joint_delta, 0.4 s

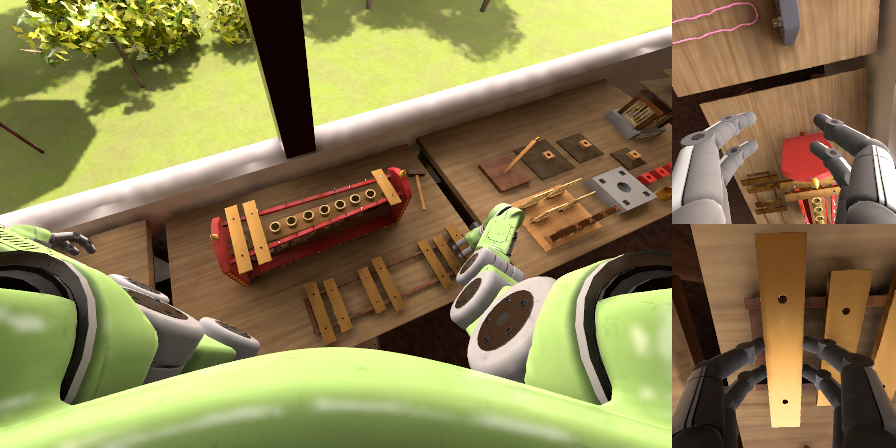R joints 41 27 6 40 155 86 2, 440 -511 34, 0 0 -100, -38 93 0, 36, tips 18 -26 146, 18 26 146, -18 26 146, -18 -26 146. L joints 66 -7 87 38 106 163 -131, 261 598 388, 0 1 -100, 99 15 0, 64, tips 18 40 147, 18 -39 146, -18 -39 146, -18 40 146. Torso joints 821. Base. Head 0 63. Camera 98 -2 927, 45 0 -89, 0 -100 0

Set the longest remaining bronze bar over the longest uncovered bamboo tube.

R502455549554473574473485t500514495i500480494m500481493r500520493 L500500499501501500501501t500500500i500500500m500500500r500500500 B500500500
